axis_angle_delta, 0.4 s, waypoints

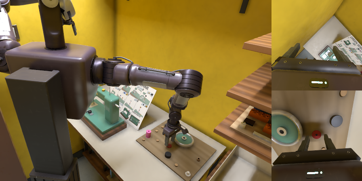R 215 -534 45, 0 0 -100, -74 67 0, 48. L 601 213 554, 39 -1 -92, -1 -100 0, 110. Base. Camera -601 -372 822, 87 7 -48, 11 -99 6

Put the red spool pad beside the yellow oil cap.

right position: 0.0 -0.1 -2.3; rotation: 0.32 0.37 0.87 0.1
left position: 0.0 0.0 0.0
base: 0.0 0.0 0.0
